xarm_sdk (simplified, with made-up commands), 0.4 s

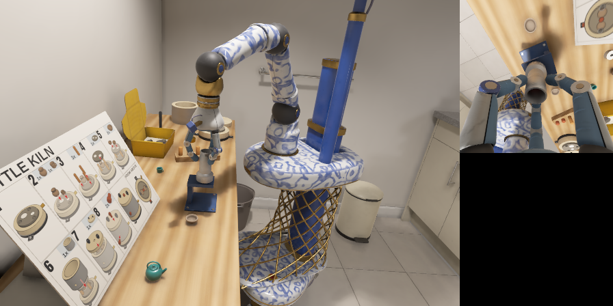R 494 271 1005, 0 0 -100, 26 -96 0, 35, tips 0 -26 146, 23 13 146, -22 13 146. Base. Camera 759 1017 1368, -38 -83 -40, -92 38 8
arm.set_servo_cartesian([493.8, 271.3, 1005.4, -179.9, -0.2, 15.4])
arm.set_gripper_position(212)
arm.move_thumb(0.0, -25.6, 146.3)
arm.move_index(22.5, 13.2, 146.4)
arm.move_middle(-22.1, 12.7, 146.3)
base.move(0.0, 0.0, 0.0)

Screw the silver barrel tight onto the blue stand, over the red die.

arm.set_servo_cartesian([493.9, 271.6, 1006.2, -179.9, -0.2, 24.9])
arm.set_gripper_position(193)
arm.move_thumb(0.0, -25.8, 146.4)
arm.move_index(19.5, 11.2, 146.5)
arm.move_middle(-21.5, 13.3, 146.5)
base.move(0.0, 0.1, 0.0)
